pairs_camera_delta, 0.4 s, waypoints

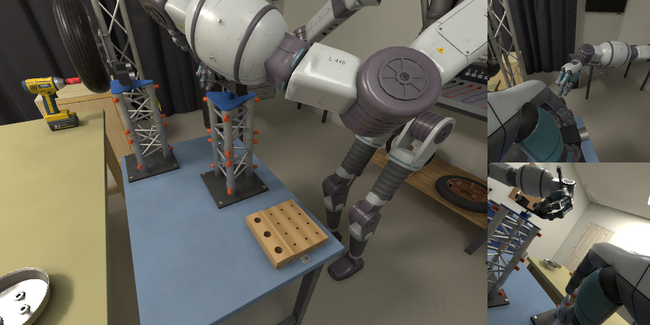R -163 -333 970, -23 97 7, -33 -1 -94, 11, tips 21 36 153, 23 81 155, 9 54 92. L -83 -277 680, 48 54 69, 47 50 -72, 26, tips 22 -33 153, 34 -80 154, 9 -80 154. Base. Camera 1283, -1 -80 -60

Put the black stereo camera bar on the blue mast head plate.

R: position x=+0 y=+0 z=+0 grip=+1 thumb thumb_x=+0 thumb_y=+0 thumb_z=+0 index index_x=+0 index_y=+0 index_z=+0 middle middle_x=+0 middle_y=+0 middle_z=+1 | L: position x=+0 y=+2 z=+2 rotation rx=-0.2 ry=+0.0 rz=-0.1 grip=-15 thumb thumb_x=+5 thumb_y=-29 thumb_z=-9 index index_x=-2 index_y=+14 index_z=-5 middle middle_x=+0 middle_y=+11 middle_z=-4 | base forward=+0 left=+0 turn_left=+0.0
